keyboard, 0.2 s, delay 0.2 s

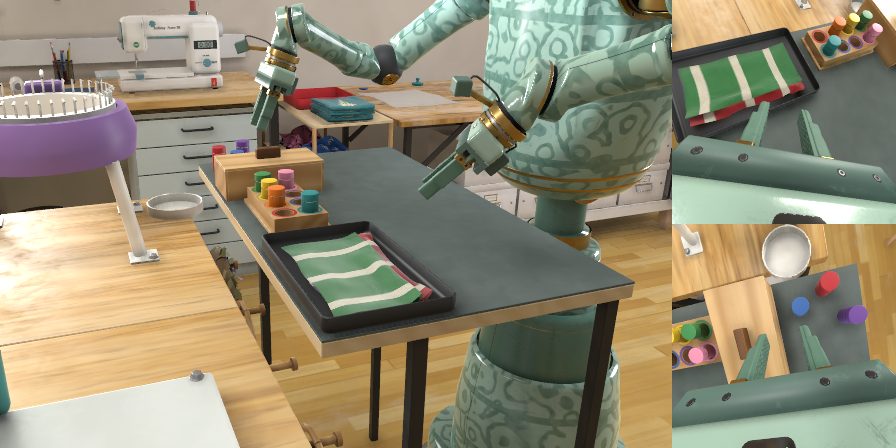R -158 305 1400, -35 93 -14, -36 0 93, 41. L 143 304 970, -69 71 17, 24 1 97, 39. Base. Camera 427, 0 35 94, 100 -1 0

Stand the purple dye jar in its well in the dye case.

R> a12 f6 w27
